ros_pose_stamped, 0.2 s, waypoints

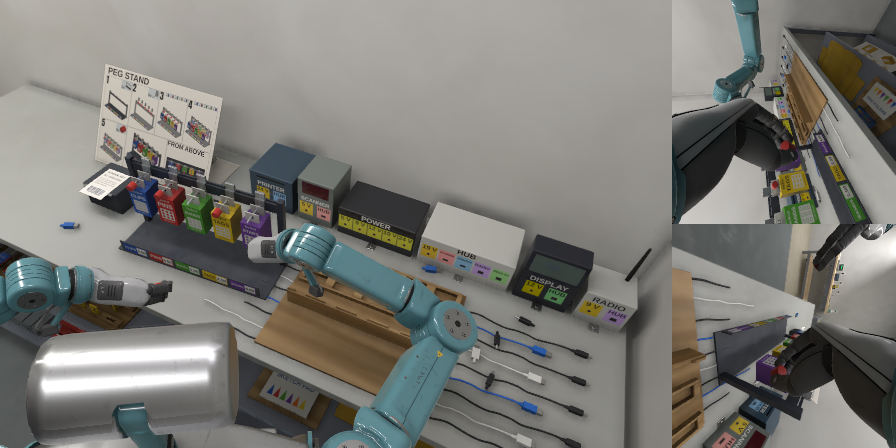R 585 -113 186, 73 -13 -68, 8 99 -10, 11, tips 15 33 124, 21 59 125, 4 57 125. L 481 115 186, 67 -27 -69, 27 96 -11, 11, tips 15 -35 124, 21 -61 125, 4 -60 125. Base. Camera -116 -176 948, 71 -7 -70, -5 -100 5
right_pose: {position: {x: 0.5853, y: -0.1132, z: 0.1863}, orientation: {x: 0.017, y: 0.915, z: -0.062, w: 0.398}}
right_gripper: {position: 0.0106}
right_thumb: {thumb_x: 0.0149, thumb_y: 0.0329, thumb_z: 0.1240}
right_index: {index_x: 0.0208, index_y: 0.0595, index_z: 0.1251}
right_middle: {middle_x: 0.0039, middle_y: 0.0575, middle_z: 0.1252}
left_pose: {position: {x: 0.4812, y: 0.1154, z: 0.1862}, orientation: {x: 0.103, y: 0.913, z: -0.104, w: 0.381}}
left_gripper: {position: 0.0107}
left_thumb: {thumb_x: 0.0147, thumb_y: -0.0349, thumb_z: 0.1242}
left_index: {index_x: 0.0207, index_y: -0.0607, index_z: 0.1251}
left_middle: {middle_x: 0.0042, middle_y: -0.0604, middle_z: 0.1252}
base: {forward: 0.0000, left: 0.0000, turn_left: 0.000}

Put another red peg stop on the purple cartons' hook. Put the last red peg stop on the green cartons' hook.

right_pose: {position: {x: 0.5868, y: -0.1038, z: 0.1883}, orientation: {x: 0.035, y: 0.898, z: -0.069, w: 0.433}}
right_gripper: {position: 0.0000}
right_thumb: {thumb_x: 0.0151, thumb_y: 0.0398, thumb_z: 0.1220}
right_index: {index_x: 0.0204, index_y: 0.0547, index_z: 0.1235}
right_middle: {middle_x: 0.0041, middle_y: 0.0555, middle_z: 0.1244}
left_pose: {position: {x: 0.5020, y: 0.1149, z: 0.1873}, orientation: {x: 0.105, y: 0.894, z: -0.115, w: 0.421}}
left_gripper: {position: 0.0000}
left_thumb: {thumb_x: 0.0143, thumb_y: -0.0417, thumb_z: 0.1222}
left_index: {index_x: 0.0213, index_y: -0.0577, index_z: 0.1237}
left_middle: {middle_x: 0.0046, middle_y: -0.0571, middle_z: 0.1242}
base: {forward: 0.0001, left: 0.0000, turn_left: 0.000}
